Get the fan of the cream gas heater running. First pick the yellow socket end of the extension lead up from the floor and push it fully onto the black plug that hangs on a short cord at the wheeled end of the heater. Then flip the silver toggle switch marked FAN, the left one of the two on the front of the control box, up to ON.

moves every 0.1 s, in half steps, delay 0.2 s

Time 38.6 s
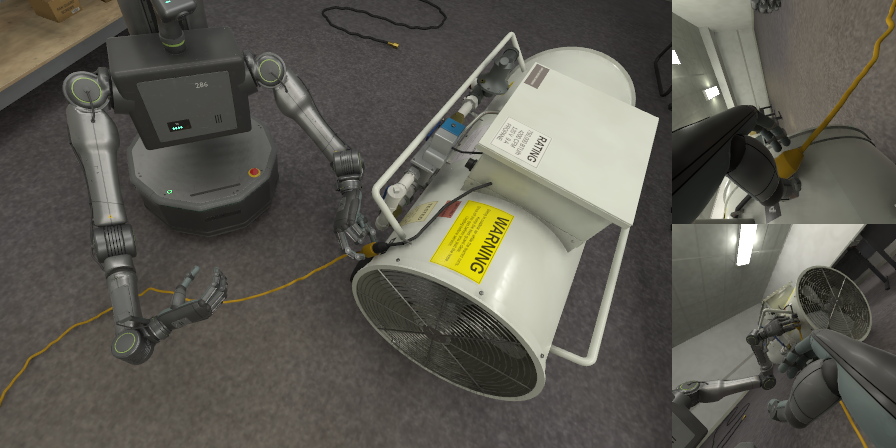C557 R436729351519502598596477482045t518524648i525587649m505587649r485588645l467590630e363741376 L545716371567549444564501577052t519479648i528409649m507409649r488452579l474454570e538747475

L434460539494506500500
L423464535491512499500
L415466529487516499500
L408472523484522497500
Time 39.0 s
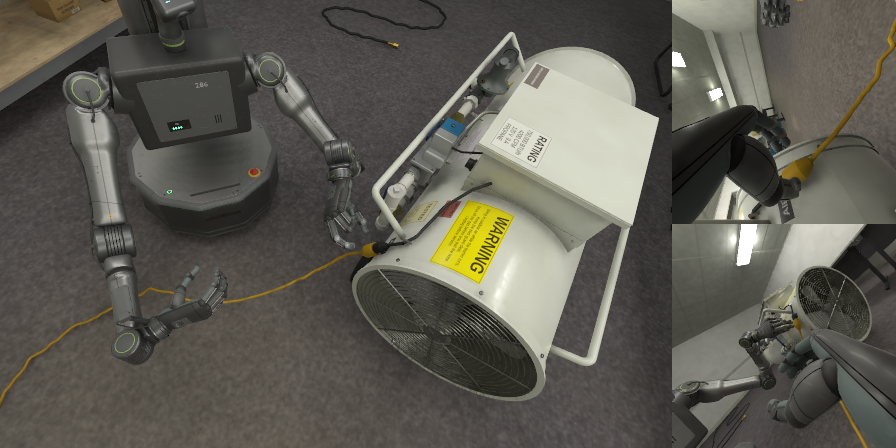C557 R436729351519502598596477482045t518524648i525587649m505587649r485588645l467590630e363741376 L536710377566547442565503576052t519479648i528409649m507409649r488452579l474454570e538746475

L407474519482524498500
L411476518482524498500
L421478516485522499500
L441482513489516498500
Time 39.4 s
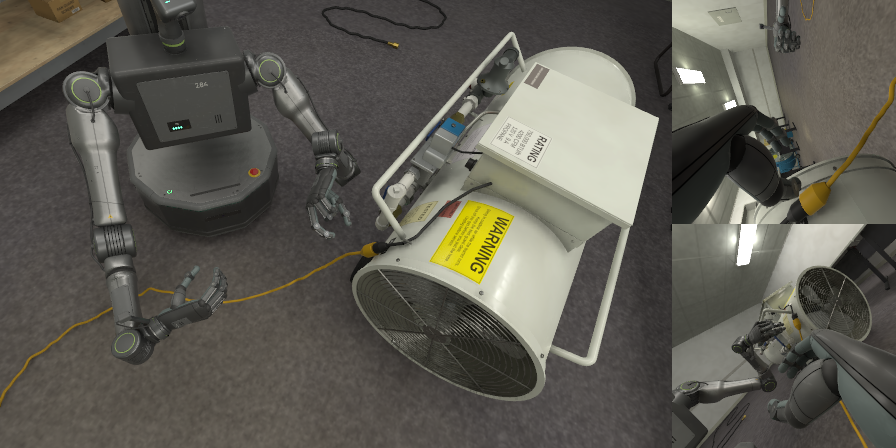C557 R436729351519502598596477482045t518524648i525587649m505587649r485588645l467590630e363741376 L522706380560541431573508568052t519479648i528409649m507409649r488452579l474454570e534749474

L459488509491512499500
L477492506
hold
L494498502
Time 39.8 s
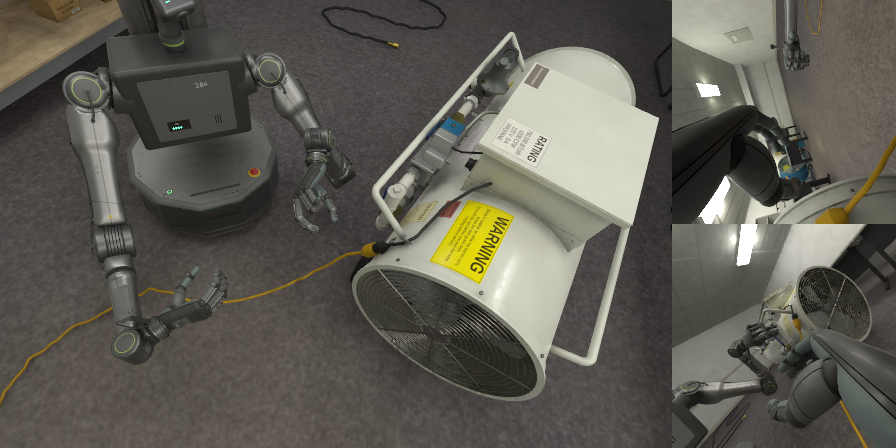C557 R436729351519502598596477482045t518524648i525587649m505587649r485588645l467590630e363741376 L513703382554536424578511561052t519479648i528409649m507409649r488452579l474454570e530753473

hold
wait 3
R500494500 L500494500
R500488500e504486499 L500488500e498490501
R500478500e504478499 L500478500e498482501
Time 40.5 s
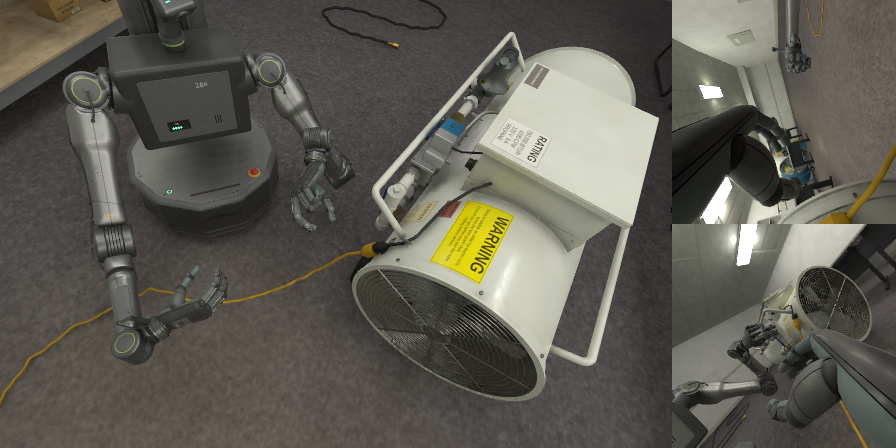C557 R436729351519502598596477482045t518524648i525587649m505587649r485588645l467590630e363741376 L512703382553536423579512560052t519479648i528409649m507409649r488452579l474454570e530753473

R499470503e502468499 L499470503e497474503
R499462503e502460499 L499462503e497466503
R499454503e502452499 L499452503e496458501
R499444503e502444499 L500444500e498448501
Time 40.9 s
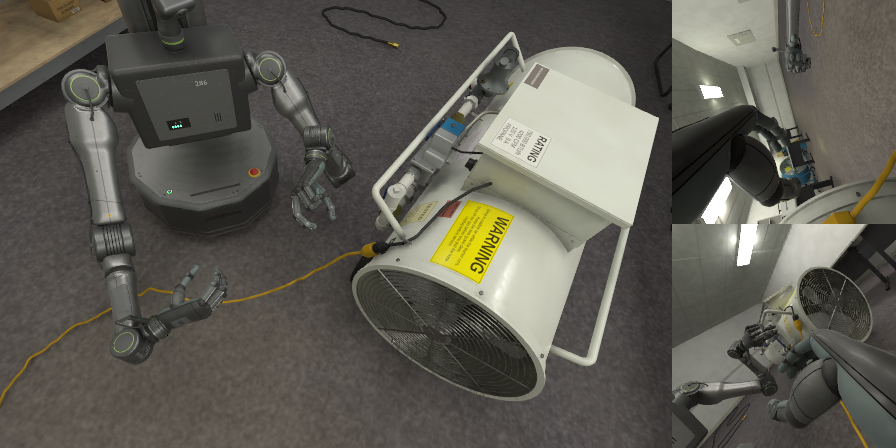C557 R436727351519502598596477482045t518524648i525587649m505587649r485588645l467590630e363738376 L512701382553536423579512560052t519479648i528409649m507409649r488452579l474454570e530751473

R498436501e502438499 L500436500e501440497
R498428501e501436497 L498428501e504434494
R498428501e501436497 L498426501e506432493
R501430502e501436497 L498428501e504434494
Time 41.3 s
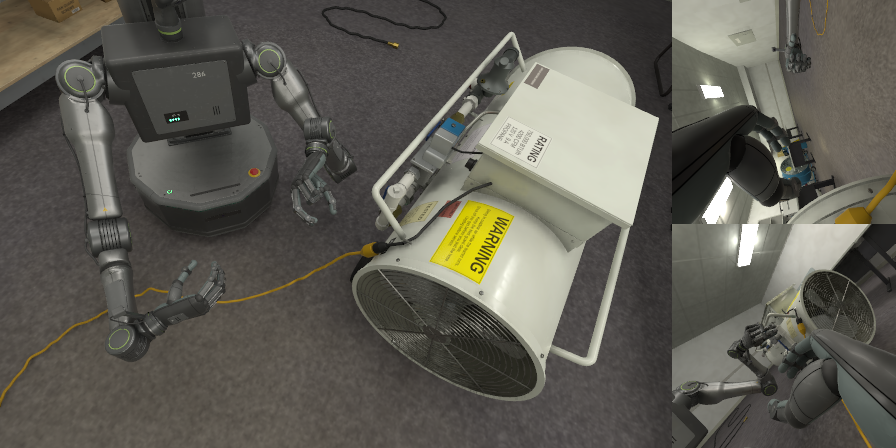C557 R436719351519502598596477482045t518524648i525587649m505587649r485588645l467590630e363731376 L512693382553536423579512560052t519479648i528409649m507409649r488452579l474454570e530743473

R501436502e502438499 L498434501e501440497
R499438503e504438499 L498438501e498442501
R498440501e502438499 L498440501e496444501
R498438501e502438499 L498438501e498444501
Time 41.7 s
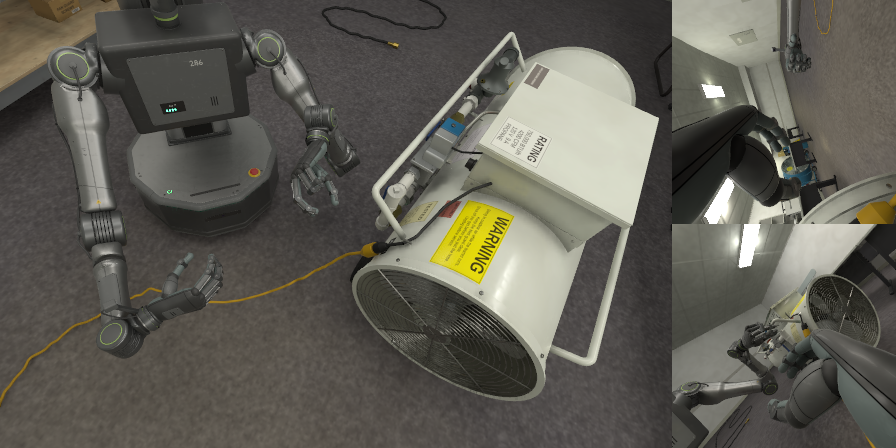C557 R436708351519503598596477482045t518524648i525587649m505587649r485588645l467590630e363721376 L512682382553536423579512560052t519479648i528409649m507409649r488452579l474454570e531733472

R498440501e504438499 L499440503e496446501
R498440501e504438499 L501440502e498444501
R499440503e504438499 L501440502e496446501
R499438503e504438499 L500438500e498444501
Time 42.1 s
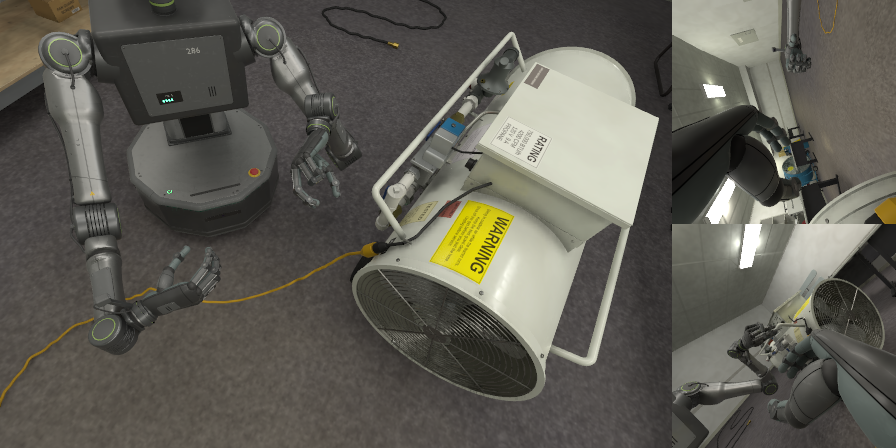C557 R436699351519502598596477482045t518524648i525587649m505587649r485588645l467590630e363712376 L512673382553536423579512560052t519479648i528409649m507409649r488452579l474454570e531723472

R499440503e504438499 L498440501e496444501
R499438503e504438499 L498438501e497442499
R498438501e504438499 L498438501e497444499
R498440501e504438499 L498440501e497444499
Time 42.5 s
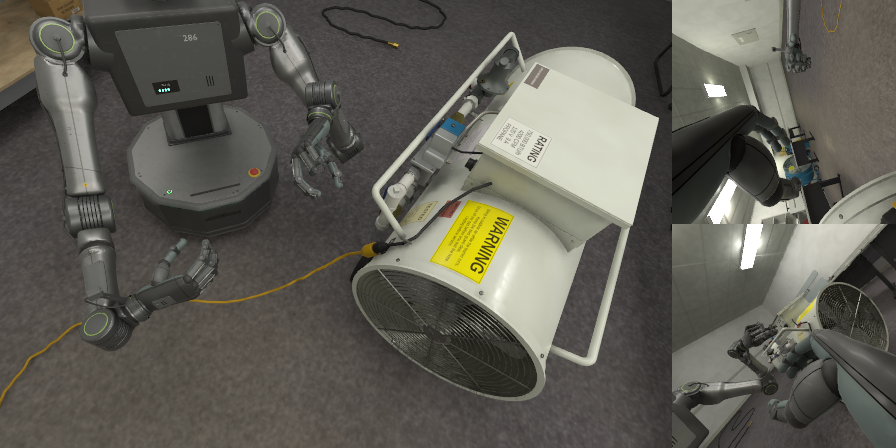C557 R436690351519502598596477482045t518524648i525587649m505587649r485588645l467590630e363703376 L512664382553536423579512560052t519479648i528409649m507409649r488452579l474454570e531714472

R498440501e503438497 L498440501e498446501
R499442503e504438499 L499442503e496446501
R499438503e504436499 L499438503e498442501
R499440503e504436499 L499438503e496444501
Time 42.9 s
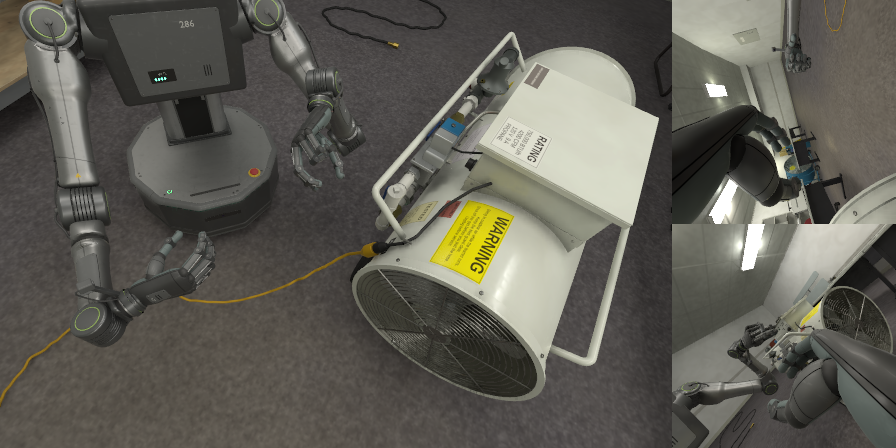C557 R436681351519502598596477482045t518524648i525587649m505587649r485588645l467590630e363694376 L512655382553536423579512560052t519479648i528409649m507409649r488452579l474454570e531705472

R499436503e504434499 L498436501e497440499
R498436501e503434497 L498436501e497440499
R498436501e503436497 L498438501e497442499
R498440501e503438497 L498440501e498444501
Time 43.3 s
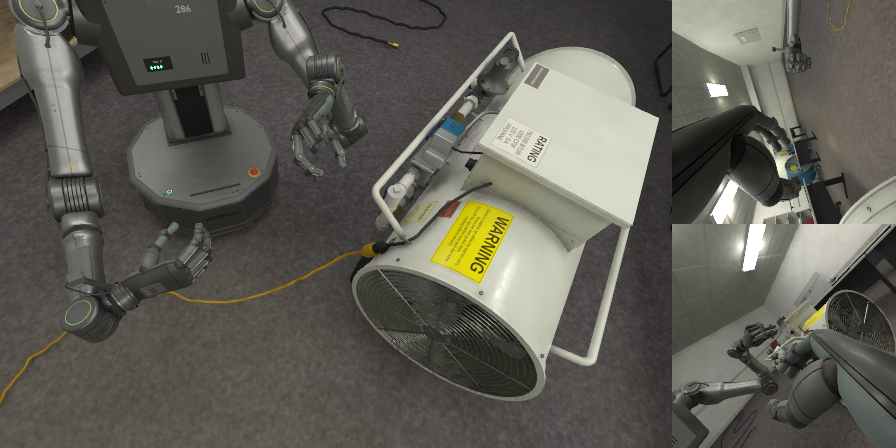C557 R436672351519502598596477482045t518524648i525587649m505587649r485588645l467590630e363685376 L512646382553536423579512560052t519479648i528409649m507409649r488452579l474454570e531696472

R499440503e503438497 L498440501e498444501
R499438503e504436499 L498438501e498442501
R499438503e504434499 L499438503e498442501
R499438503e504434499 L499438503e498442501
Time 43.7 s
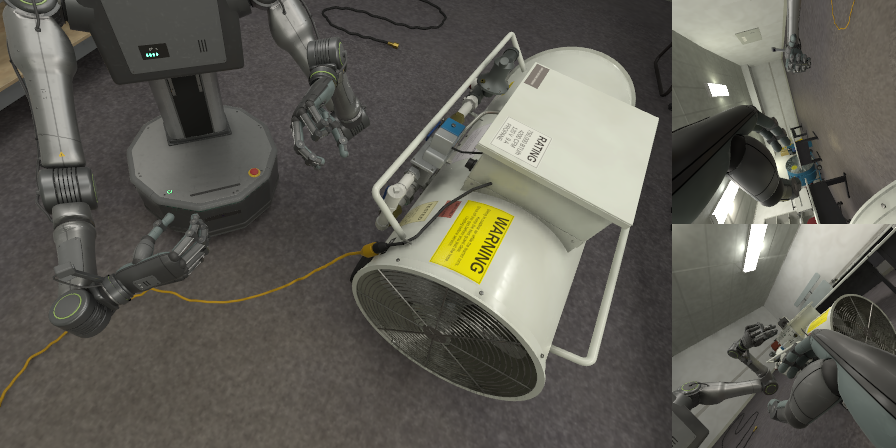C557 R436663351519502598596477482045t518524648i525587649m505587649r485588645l467590630e363676376 L512637382553536423579512560052t519479648i528409649m507409649r488452579l474454570e531687472

R499440503e506436498 L499440503e496444501
R499438503e503436497 L498438501e497444499
R498438501e503436497 L498438501e497442499
R498438501e503436497 L498438501e497442499
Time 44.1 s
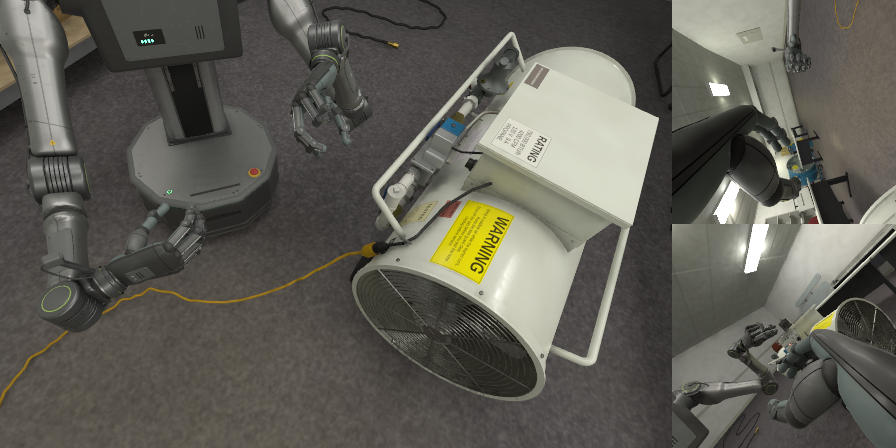C557 R436653351519502598596477482045t518524648i525587649m505587649r485588645l467590630e363667377 L512627382553536423579512560052t519479648i528409649m507409649r488452579l474454570e531678472

R498440501e503436497 L498440501e496444501
R499440503e503436497 L498440501e498444501
R499440503e504436499 L499440503e498444501
R499440503e506436498 L499440503e498444501
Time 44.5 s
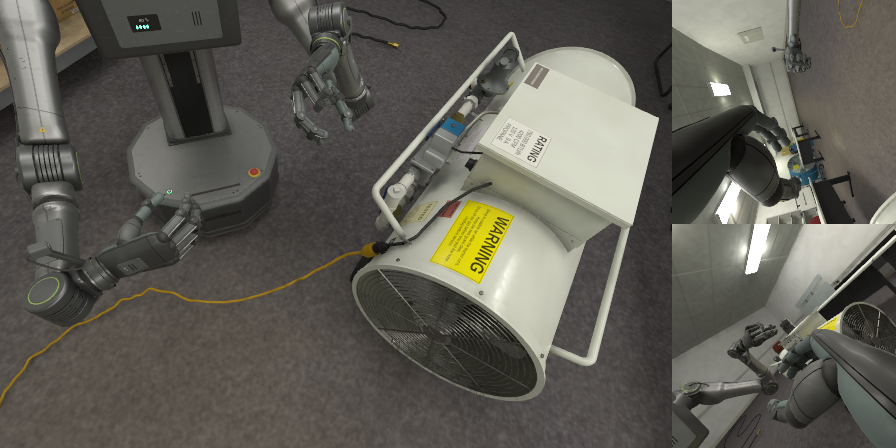C557 R436644351519502598596477482045t518524648i525587649m505587649r485588645l467590630e363658376 L512618382553536423579512560052t519479648i528409649m507409649r488452579l474454570e531669472

R499444503e506436498 L499444503e494448502
R499450503e506436498 L498450501e489454506
R499458503e506444498 L498458501e489462506
R498468501e506456498 L498466501e491470505
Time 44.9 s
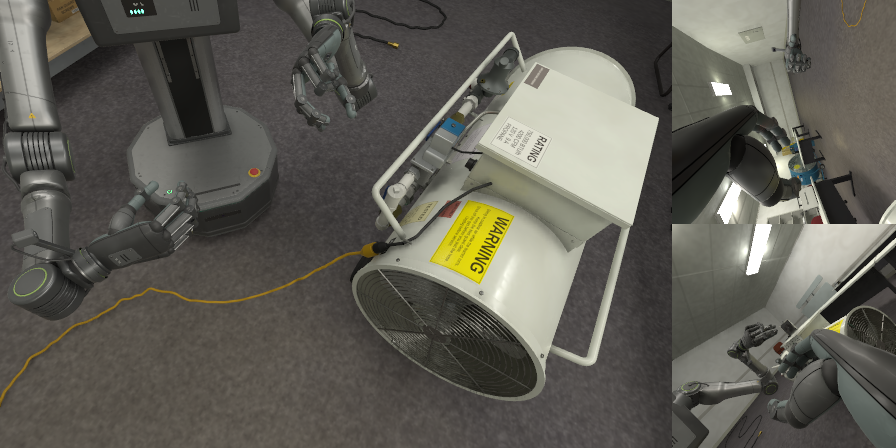C557 R436635351519502598596477482045t518524648i525587649m505587649r485588645l467590630e363649377 L512610382553536423579512560052t519479648i528409649m507409649r488452579l474454570e531660472

R498476501e503470497 L499476503e494480502
hold
L498492501
hold
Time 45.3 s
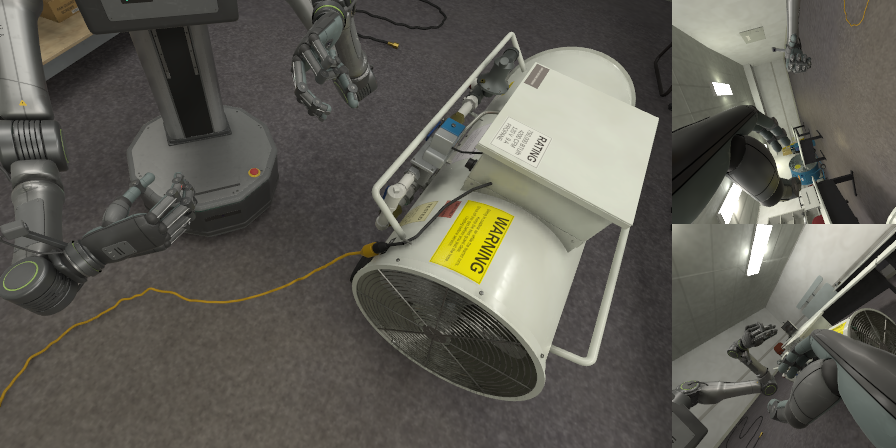C557 R436630351519502598596477482045t518524648i525587649m505587649r485588645l467590630e363642377 L512604382553536423579512560052t519479648i528409649m507409649r488452579l474454570e530654473

hold
hold
hold
Lt518491501i501487500m500495502r500500501
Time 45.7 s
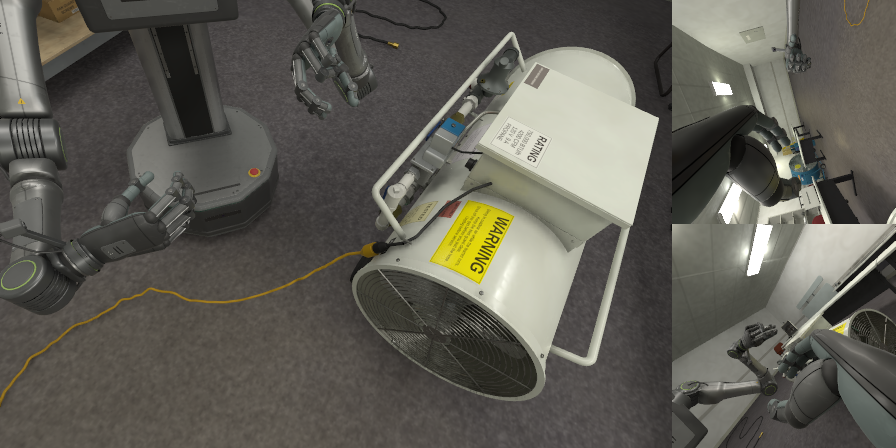C557 R436630351519502598596477482045t518524648i525587649m505587649r485588645l467590630e363641377 L512604382553536423579512560052t519479648i528409649m507409649r488452579l474454570e530654473

Lt547469493i502461494m500475503r499500520l501501505
Lt560443474i503436478m499444497r495468557l496491535
Lt542427454i502443472m498429481r490407554l485448553
Lt501426447i501466478m498445476r492384517l474410528
Lt483451463i500488490r496412480l482413493
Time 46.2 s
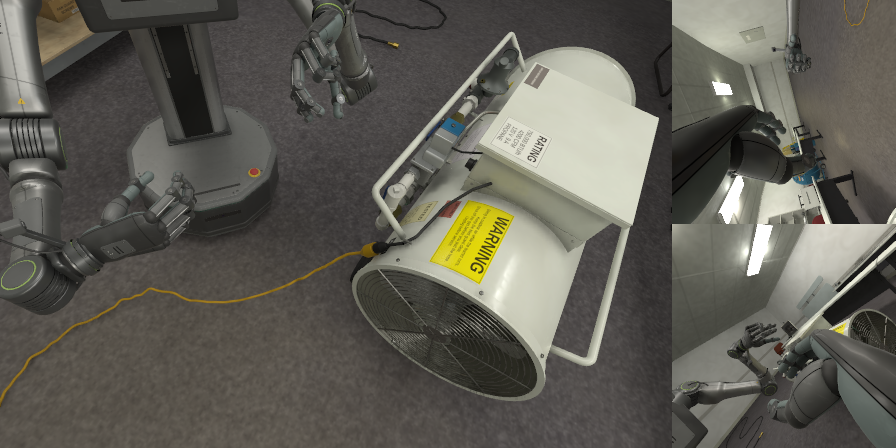C557 R436629351519502598596477482045t518524648i525587649m505587649r485588645l467590630e363641377 L512603382553536423579512560058t566451641i531368643m507380653r487450606l478454582e530654473

Lt487480484i500492492m499488489r501473486l494461487
Lt494497500i501499500m500503502r501497497l500490492
Lt496509512i502509508m500559523r502534518l501509507
Lt488518519i503525521m501615499r506592508l509550515
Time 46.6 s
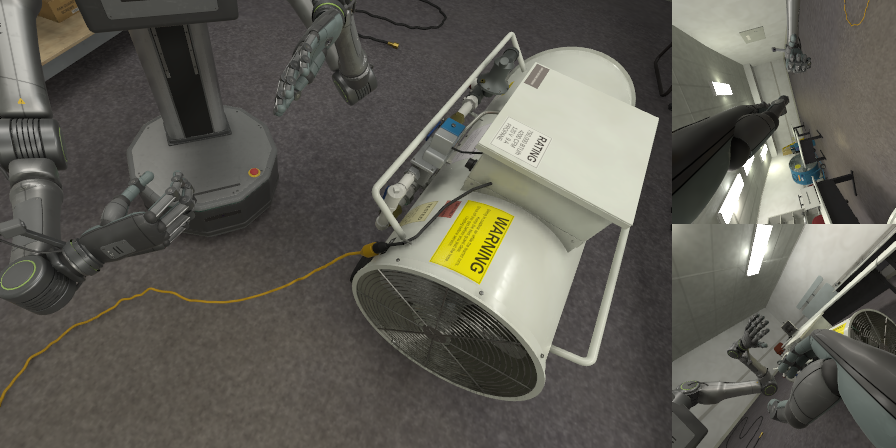C557 R436629351519502598596477482045t518524648i525587649m505587649r485588645l467590630e363641377 L512603382553536423579512560031t570378588i532334620m505325628r479334623l451361608e530654473

Lt476524519i502530520m501611449r508614460l519589488
Lt476520514m500563432r506577430l519579452
Lt484508502i500513506r503525444l517537446
Lt492503500i500507503m500501486l506505470
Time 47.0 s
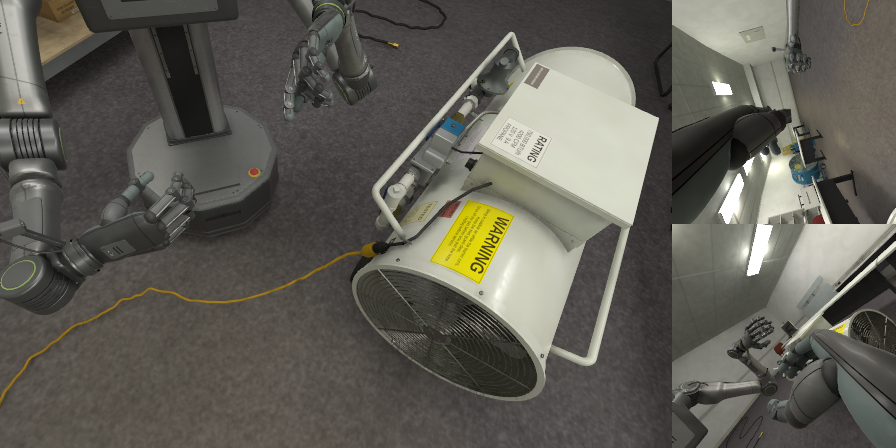C557 R436629351519502598596477482045t518524648i525587649m505587649r485588645l467590630e363641377 L512603382553536423579512560000t556396608i535355637m506438625r486432630l458420623e530654473

Lt498503501m500500492r500499493
L501498502m500499494r500499495l500499495
L508502504500498500500t500503501
L519506506498496501500
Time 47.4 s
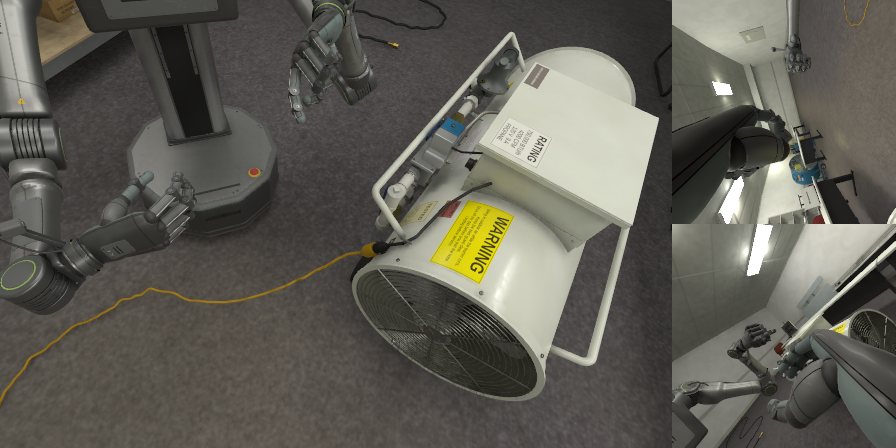C557 R436629351519502598596477482045t518524648i525587649m505587649r485588645l467590630e363641377 L512603382553536423579512560000t539405612i535369644m506453580r489456573l475457569e530654473

L540512515496490501500t500500499
L563516528492486501500
L582520544490482497500
L596522558490478495500
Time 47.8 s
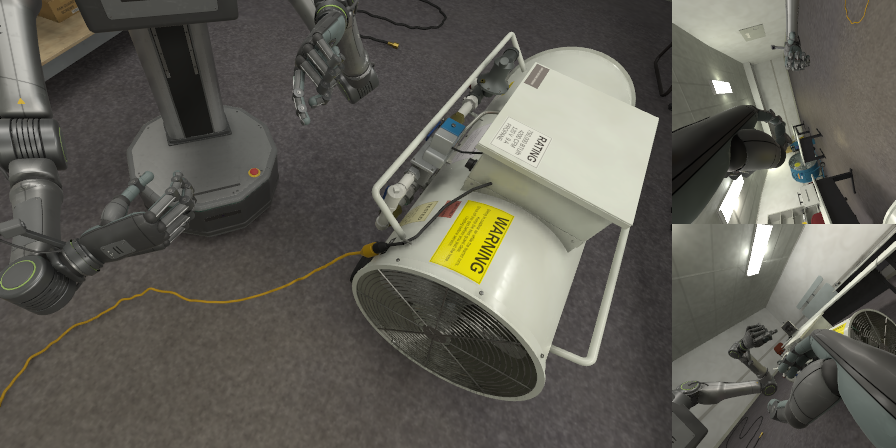C557 R436629351519502598596477482045t518524648i525587649m505587649r485588645l467590630e363641377 L514604382554536424578513562000t539407613i535369644m506452576r489456570l474456565e531654476

L600526570491476493500
L602530573493476492500
L601534578494476489500
L598536581496478489500
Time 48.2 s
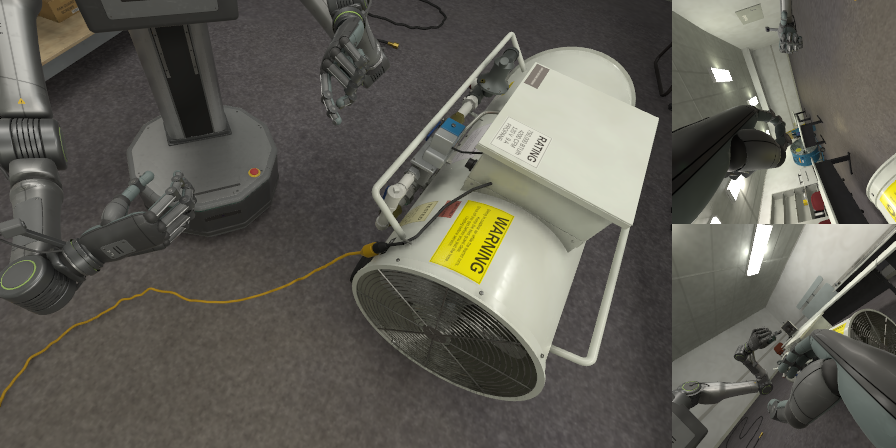C557 R436629351519502598596477482045t518524648i525587649m505587649r485588645l467590630e363641377 L529608390563532429571515569000t539407613i535369644m506452576r489456570l474456565e541652496

L593534585497478486500
L589530591497480486500
L584522595498482482500
L579514599500484477500
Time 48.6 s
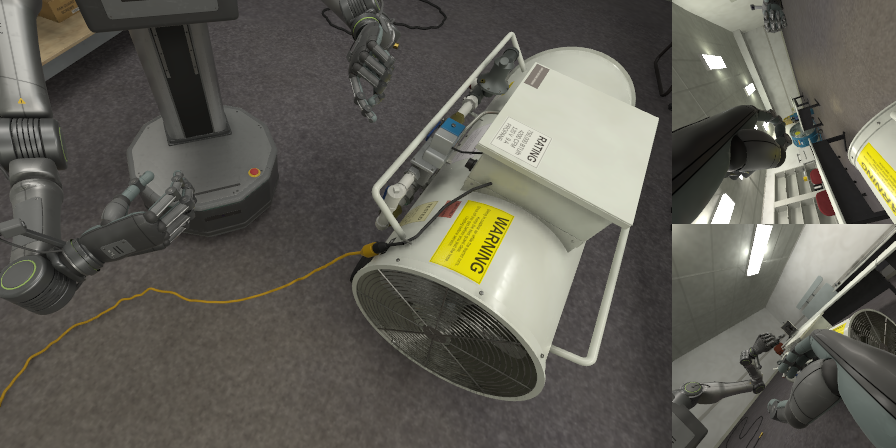C557 R436629351519502598596477482045t518524648i525587649m505587649r485588645l467590630e363641377 L545613402572527436563513577000t539407613i535369644m506452576r489456570l474456565e549644522

L575510598503488473500
L575512594507490472500
L582520585511492472500
L592530577514492474500
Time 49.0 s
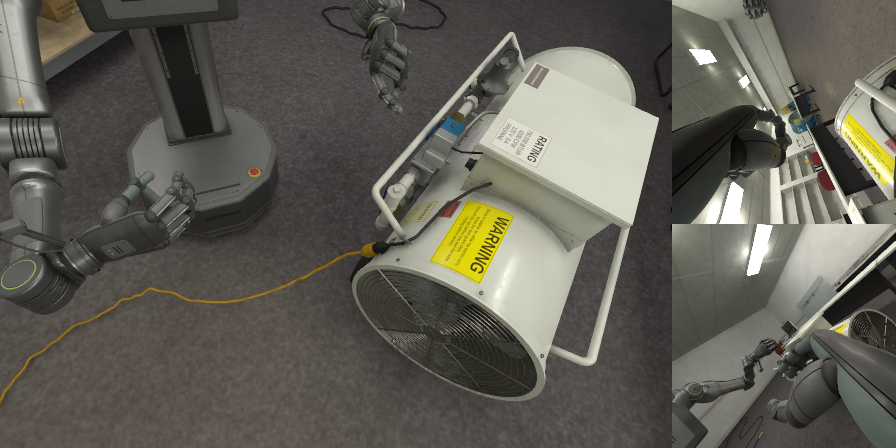C557 R436629351519502598596477482045t518524648i525587649m505587649r485588645l467590630e363641377 L559616417580518443557508582000t539407613i535369644m506452576r489456570l474456565e555626548

L601540572518490479500
L608546569519488482500
L612548567518484485500
L615548569519482487500
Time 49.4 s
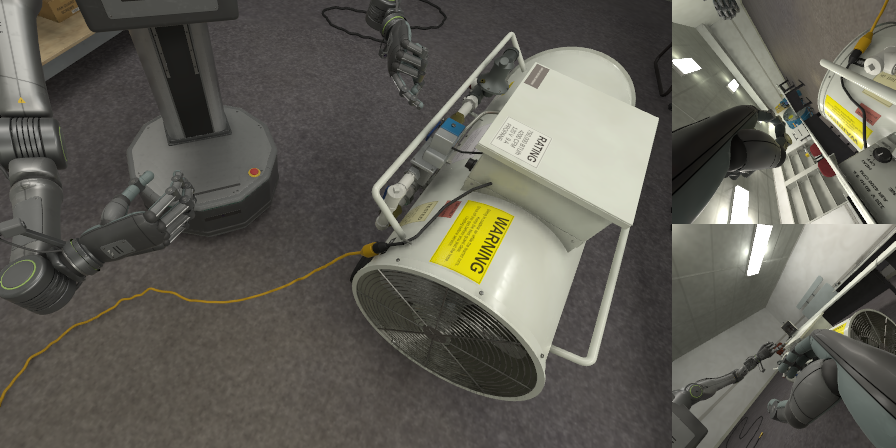C557 R436629351519502598596477482045t518524648i525587649m505587649r485588645l467590630e363641377 L573620430584510447553495584000t539407613i535369644m506452576r489456570l474456565e557601563

L615548570519482487500
L615546575519482489500
L614544579519482489500
L612540585517480489500
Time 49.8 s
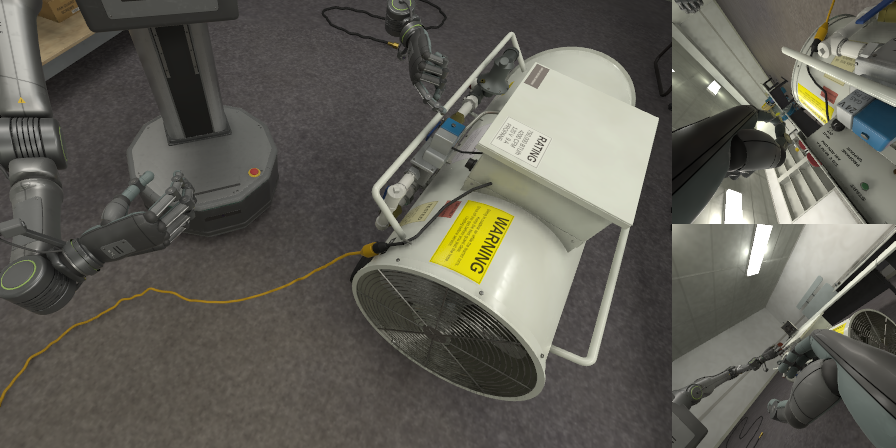C557 R436629351519502598596477482045t518524648i525587649m505587649r485588645l467590630e363641376 L591628440589509455546483587000t539407613i535369644m506452576r489456570l474456565e556588567

L609536588517480489500
L608534592518480491500
L605530595518480491500
L603528601518480491500
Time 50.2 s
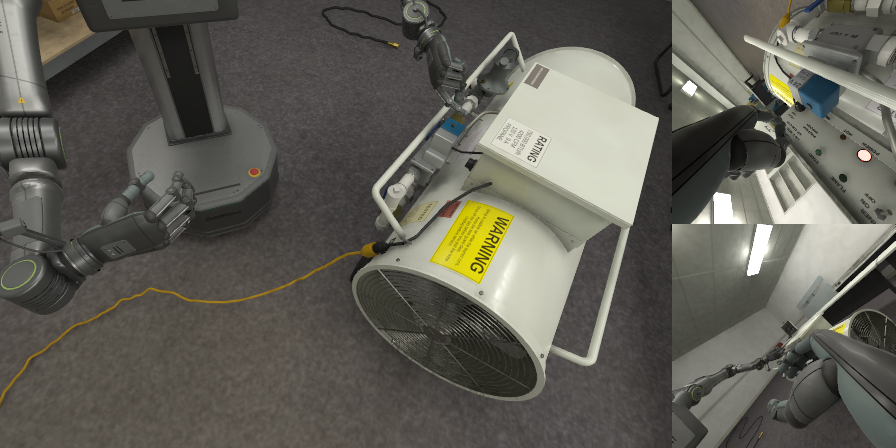C557 R436629351519502598596477482045t518524648i525587649m505587649r485588645l467590630e363641376 L609636453593507465536472589000t539407613i535369644m506452576r489456570l474456565e556582568

L601524606517478489500
L598520609517478489500
L593518613517478489500
L589514614517480489500
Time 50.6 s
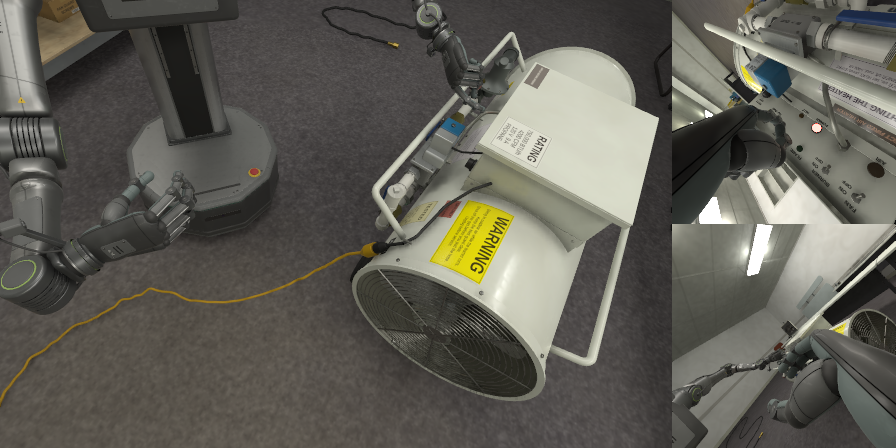C557 R436629351519502598596477482045t518524648i525587649m505587649r485588645l467590630e363641376 L626641468597505475525462589000t539407613i535369644m506452576r489456570l474456565e555578570

L584510612516480490500
L577508606514482493500
L560504587512484493500
L542502563509488495500
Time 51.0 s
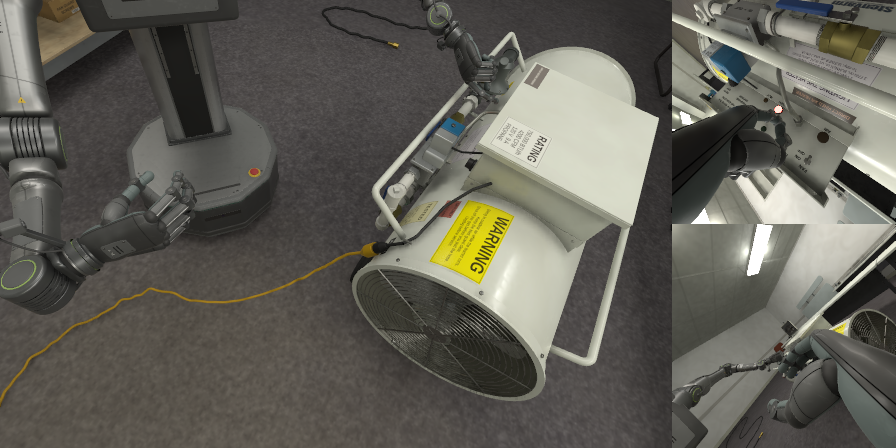C557 R436629351519502598596477482045t518524648i525587649m505587649r485588645l467590630e363641376 L640644485599501486513453587000t539407613i535369644m506452576r489456570l474456565e554576571

L523498539
hold
hold
hold
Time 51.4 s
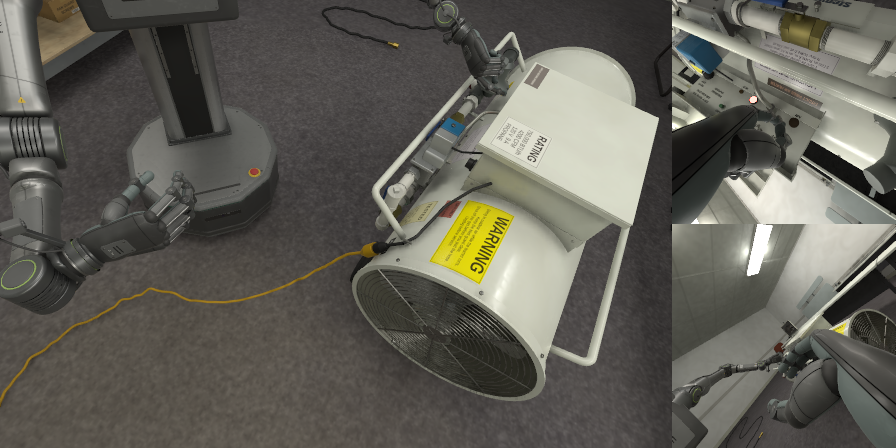C557 R436629351519502598596477482045t518524648i525587649m505587649r485588645l467590630e363641376 L649645496600499492506448585000t539407613i535369644m506452576r489456570l474456565e553576572

hold
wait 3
L494494502
hold
hold
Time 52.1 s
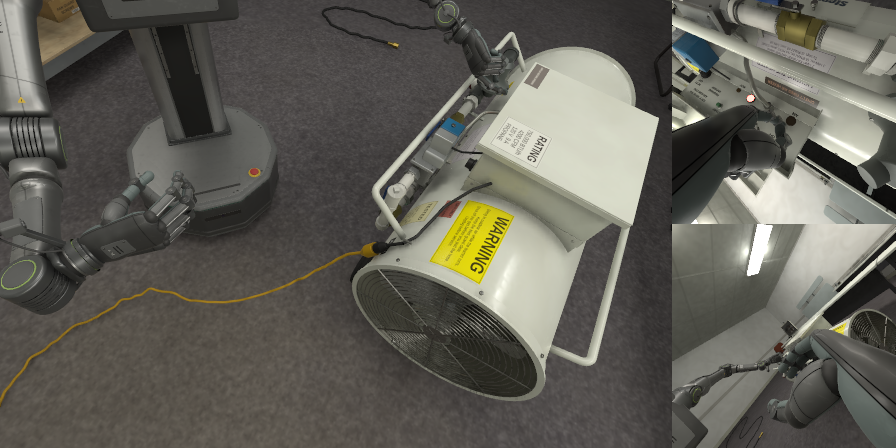C557 R436629351519502598596477482045t518524648i525587649m505587649r485588645l467590630e363641376 L649645497600499493505447585000t539407613i535369644m506452576r489456570l474456565e553576572

hold
hold
L503496501
L508494499
L517494494
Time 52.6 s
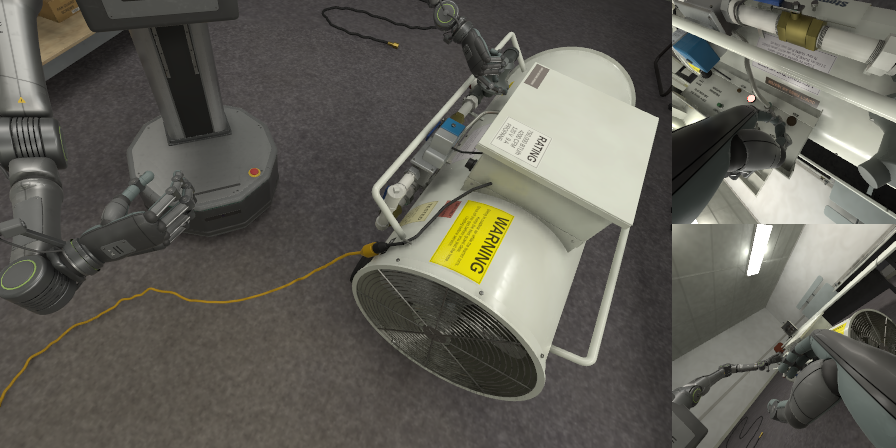C557 R436629351519502598596477482045t518524648i525587649m505587649r485588645l467590630e363641376 L649645497600499493505447585000t539407613i535369644m506452576r489456570l474456565e554575572

L524492489
L526488488
L522486490
L514480493
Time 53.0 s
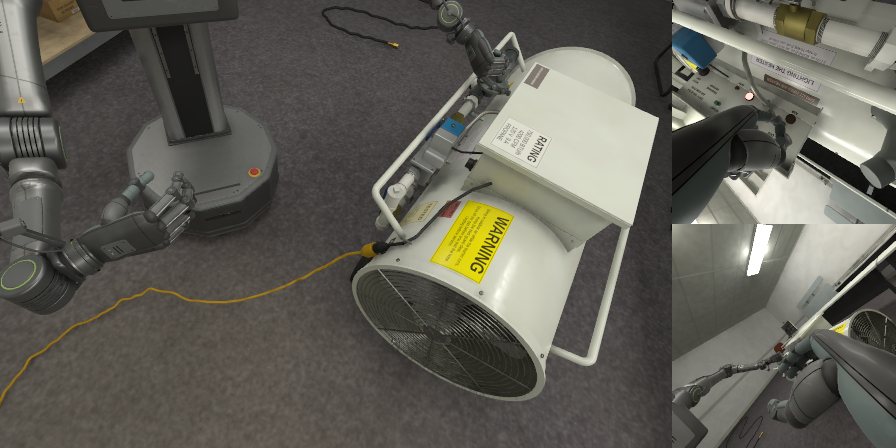C557 R436629351519502598596477482045t518524648i525587649m505587649r485588645l467590630e363641376 L652645496600499493505447585000t539407613i535369644m506452576r489456570l474456565e554578572

L506474498
L500470500
L499470503
L499470503
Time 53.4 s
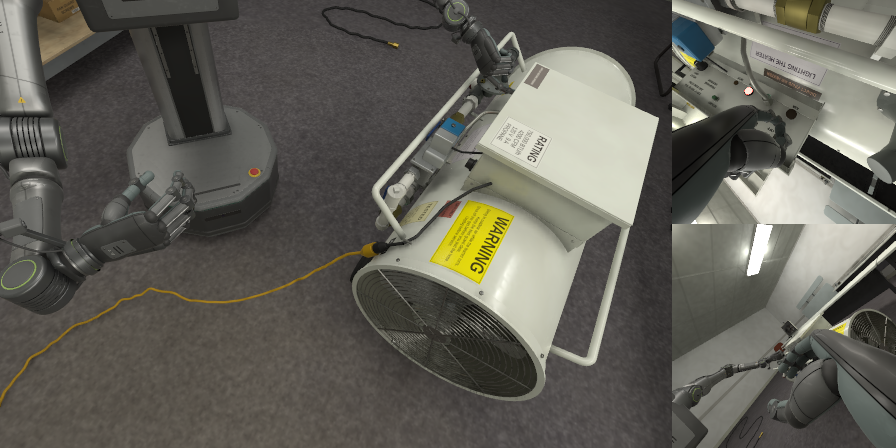C557 R436629351519502598596477482045t518524648i525587649m505587649r485588645l467590630e363641376 L655642495600499493505448585000t539407613i535369644m506452576r489456570l474456565e554579571

L499472503
L496474501i498501501
L496476501i496502502
Li495504502
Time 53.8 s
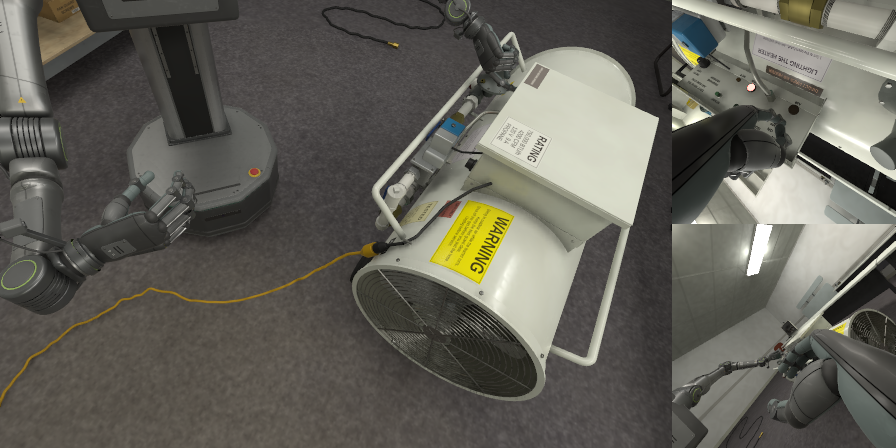C557 R436629351519502598596477482045t518524648i525587649m505587649r485588645l467590630e363641376 L655639495600499493506447585000t539407613i538366643m506452576r489456570l474456565e555572569

hold
Li494507503
Li495504502
Li499500500
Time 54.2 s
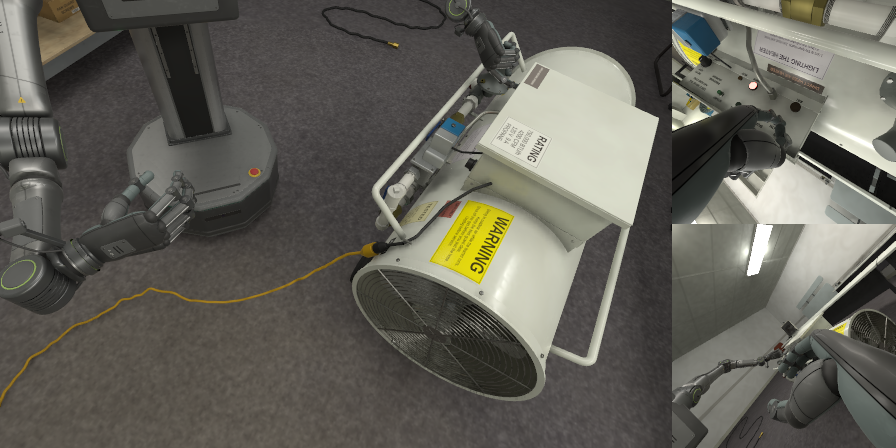C557 R436629351519502598596477482045t518524648i525587649m505587649r485588645l467590630e363641376 L655637494600499493505447584000t539407613i535369644m506452576r489456570l474456565e556567566

R499498503 L497496503500500500500i501498499
hold
hold
hold
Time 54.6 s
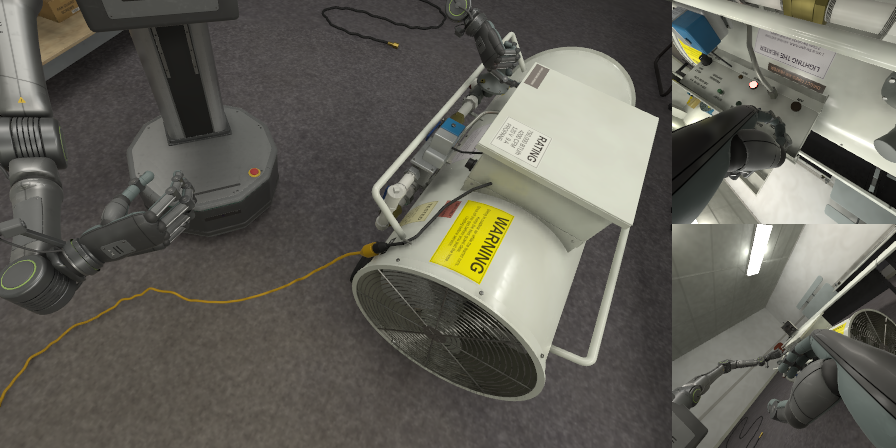C557 R436629351519502598596477482045t518524648i525587649m505587649r485588645l467590630e363641376 L655637494600499493505447585000t539407613i533370645m506452576r489456570l474456565e556568567

hold
L492496507
L486496509500498500500
L472496510500496500500
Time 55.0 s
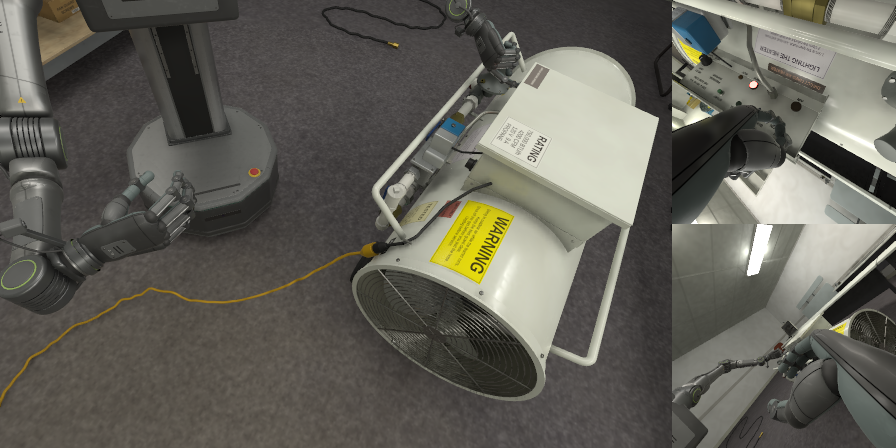C557 R436629351519502598596477482045t518524648i525587649m505587649r485588645l467590630e363641377 L655637494600499493505447585000t539407613i534369645m506452576r489456570l474456565e556568567

L457496511500492500500
L442500511500488500500
L433500510500482500500
L428504507500480500500e513432420
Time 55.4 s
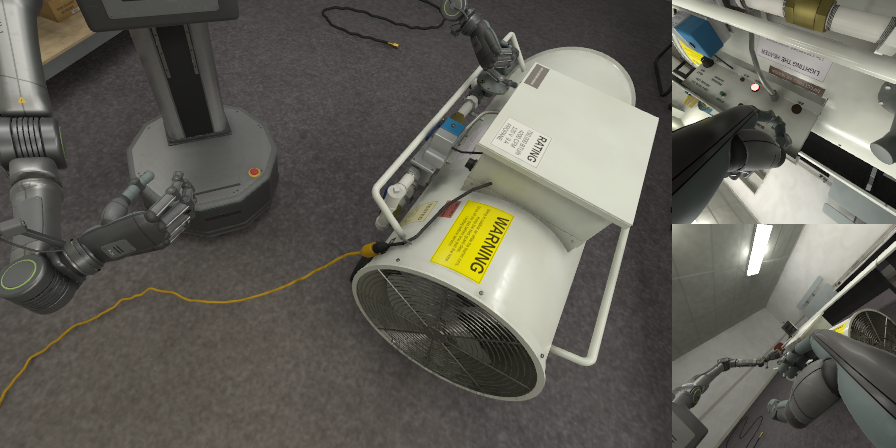C557 R436629351519502598596477482045t518524648i525587649m505587649r485588645l467590630e363641376 L651637496600499495503447585000t539407613i534369645m506452576r489456570l474456565e556563564

L421506506500478500500e508466457
L420506508500476500500e504484477
L431502510500478500500e499500498
L448498509502484499500e498506507
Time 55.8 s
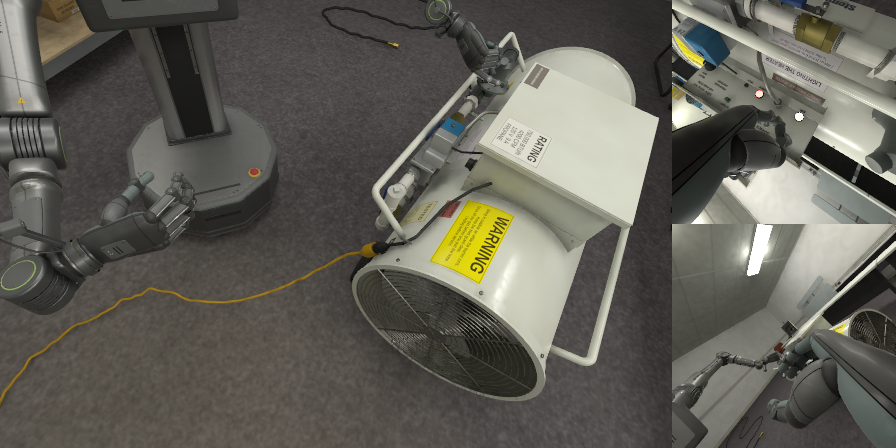C557 R436630351519502598596477482045t518524648i525587649m505587649r485588645l467590630e363641376 L640639497600499505495447585000t539407613i534369644m506452576r489456570l474456565e558552554

L468494505502490499500e498508511
L482494504e499508509
hold
hold
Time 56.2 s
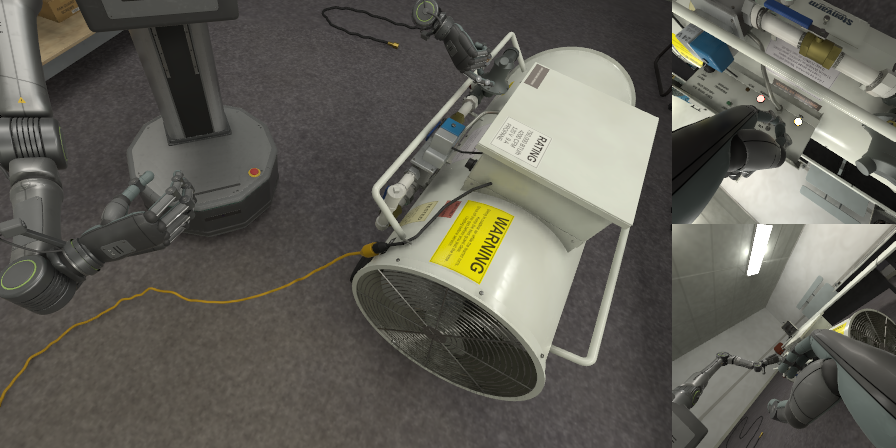C557 R436629351519502598596477482045t518524648i525587649m505587649r485588645l467590630e363641377 L633640498599499514488447584000t539407613i534369644m506452576r489456570l474456565e558553555

hold
hold
hold
hold
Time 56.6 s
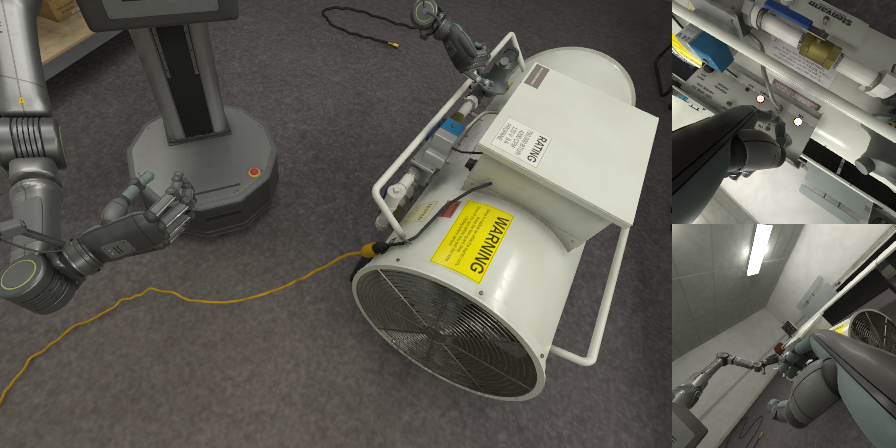C557 R436629351519502598596477482045t518524648i525587649m505587649r485588645l467590630e363641377 L633640498599499514487447584000t539407613i534369644m506452576r489456570l474456565e558553555

L496492501
hold
hold
hold
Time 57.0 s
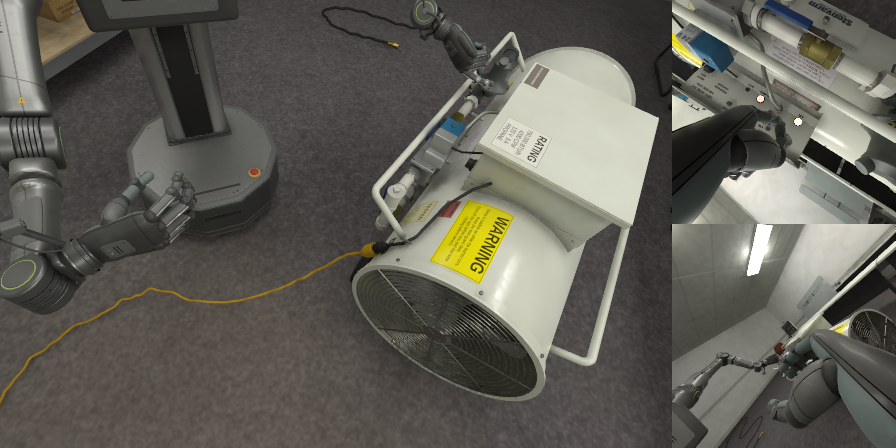C557 R436629351519502598596477482045t518524648i525587649m505587649r485588645l467590630e363641377 L633640498599499514487447584000t539407613i534369644m506452576r489456570l474456565e558553555

hold
hold
hold
hold
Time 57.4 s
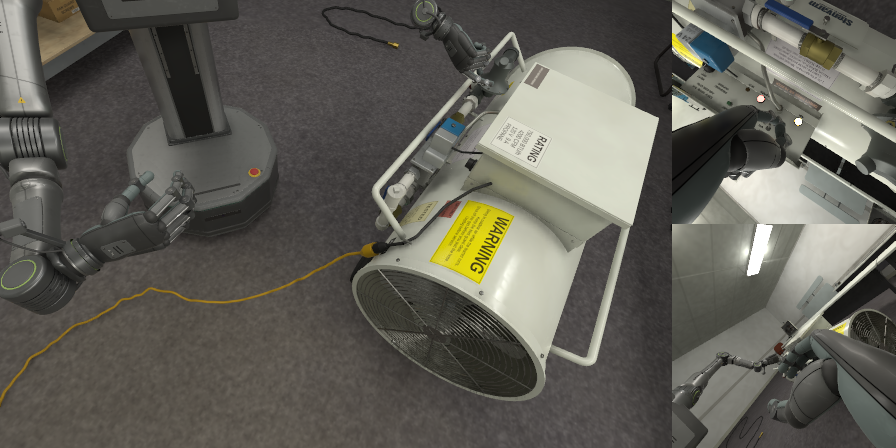C557 R436629351519502598596477482045t518524648i525587649m505587649r485588645l467590630e363641377 L632640498599499514487447584000t539407613i534369644m506452576r489456570l474456565e558553554

hold
hold
hold
hold
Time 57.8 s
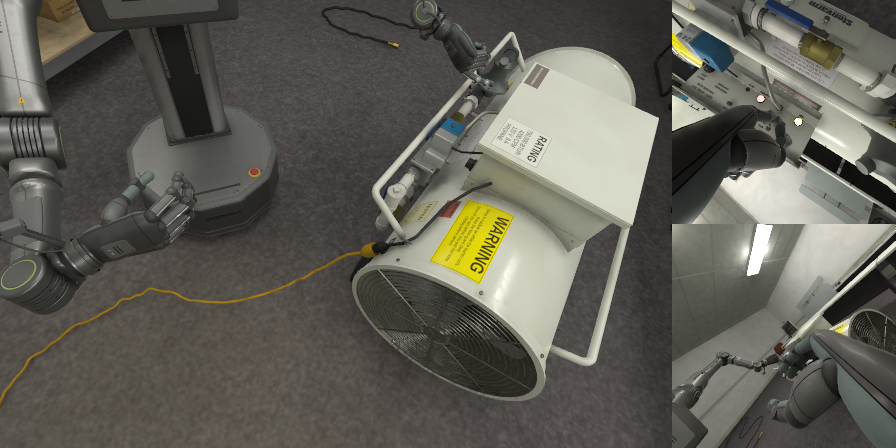C557 R436629351519502598596477482045t518524648i525587649m505587649r485588645l467590630e363641377 L632640498599499514487447584000t539407613i534369644m506452576r489456570l474456565e558553554

hold
hold
hold
hold
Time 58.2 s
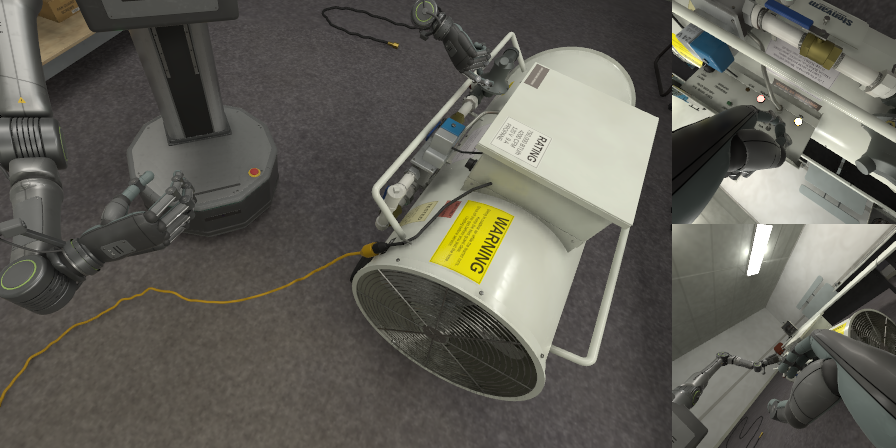C557 R436629351519502598596477482045t518524648i525587649m505587649r485588645l467590630e363641377 L632640498599499514487447584000t539407613i534369644m506452576r489456570l474456565e558553554

hold
hold
hold
hold
